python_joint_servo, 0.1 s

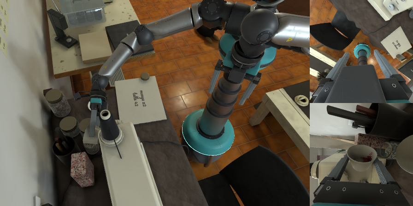R joints 50 59 -63 51 -10 36 -15, 601 -398 147, 87 42 -26, -20 -18 -96, 71. L joints 128 10 -102 73 127 -98 61, 400 -17 395, 0 0 -100, 0 -100 0, 80. Torso joints 275. Camera 844 -44 895, -53 -24 -82, -44 90 2
right.servo_j([0.881, 1.032, -1.108, 0.886, -0.171, 0.622, -0.269])
right.gripper.move(0.071)
left.servo_j([2.238, 0.178, -1.777, 1.267, 2.218, -1.702, 1.064])
left.gripper.move(0.080)
torso.move(0.275)

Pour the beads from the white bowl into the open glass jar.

right.servo_j([0.872, 1.032, -1.102, 0.893, -0.146, 0.603, -0.231])
right.gripper.move(0.059)
